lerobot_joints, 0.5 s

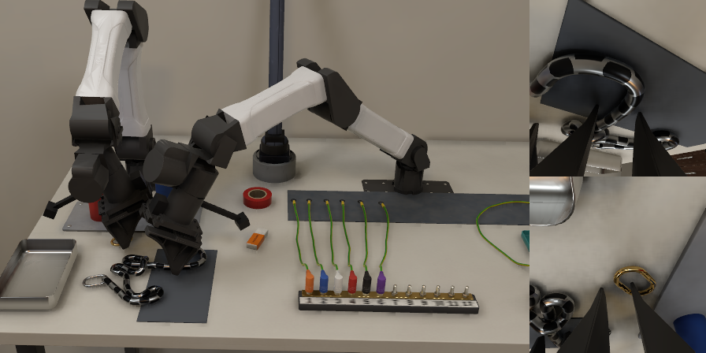R joints -2 2 127 57 69 -110, 307 -287 14, -9 36 -93, -96 -28 -2, 25. L joints 55 55 50 45 82 -14, 381 -176 16, 18 -48 -86, 94 33 1, 36. Camera 1322 -1 710, -88 -1 -48, -2 100 1
{"right_j1.pos": -2.3, "right_j2.pos": 2.1, "right_j3.pos": 126.8, "right_j4.pos": 57.3, "right_j5.pos": 68.9, "right_j6.pos": -109.9, "right_grip.pos": 34, "left_j1.pos": 54.8, "left_j2.pos": 55.4, "left_j3.pos": 49.7, "left_j4.pos": 45.1, "left_j5.pos": 82.5, "left_j6.pos": -13.9, "left_grip.pos": 48}

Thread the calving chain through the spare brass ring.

{"right_j1.pos": -2.3, "right_j2.pos": 2.1, "right_j3.pos": 126.9, "right_j4.pos": 58.1, "right_j5.pos": 69.3, "right_j6.pos": -109.5, "right_grip.pos": 0, "left_j1.pos": 55.0, "left_j2.pos": 54.8, "left_j3.pos": 51.1, "left_j4.pos": 43.7, "left_j5.pos": 82.0, "left_j6.pos": -13.7, "left_grip.pos": 0}
